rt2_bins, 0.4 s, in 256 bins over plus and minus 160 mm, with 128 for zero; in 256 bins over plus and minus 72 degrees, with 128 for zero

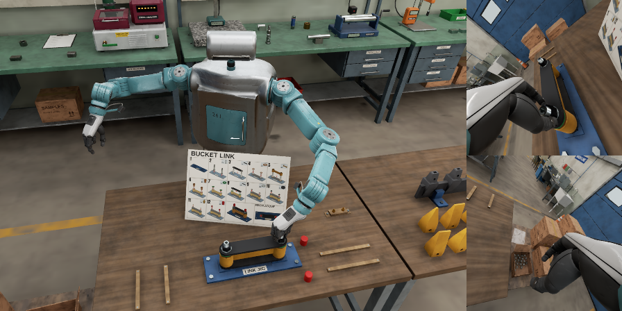R 521 -423 272, 0 0 -100, 99 -14 0, 26, tips 15 19 124, 15 75 125, 6 44 74. L 615 371 132, 0 0 -100, -75 67 0, 14, tips 17 -27 125, 16 -66 126, 7 -45 62. Base. Camera 1417 432 1118, -75 -23 -62, -31 95 2

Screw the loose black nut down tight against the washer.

0 128 128 128 128 128 128 186 128 128 128 128 128 128 128 128 128 128 128 128 128 128 122 255 127 128 128 128 128 128 128 128 128 128 128 128
